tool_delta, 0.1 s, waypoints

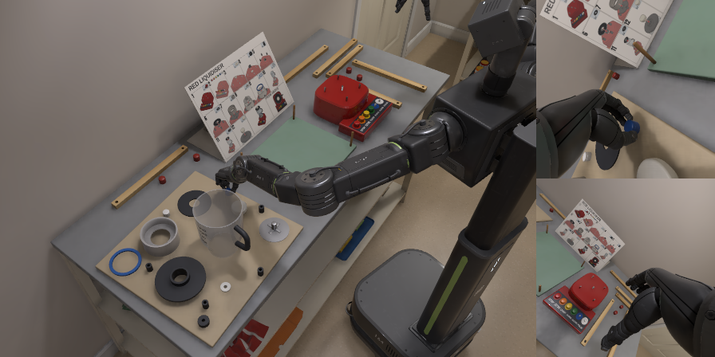R 443 765 1384, 0 100 0, -85 0 53, 81, tips 13 -10 103, 18 89 104, 3 90 105, -11 90 102, -24 88 86. L -145 1162 1004, -17 98 -12, 59 0 -81, 16, tips 13 -26 104, 19 -54 105, 5 -54 105, -8 -34 51, -18 -33 46. Base. Camera 2051, -1 74 67, 100 1 0

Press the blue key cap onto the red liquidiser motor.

R500500500500501500500t500500500i500500500r500500500 L499500496500500501486t500489497i499506498m500506498r500500498l500499498 B501499501
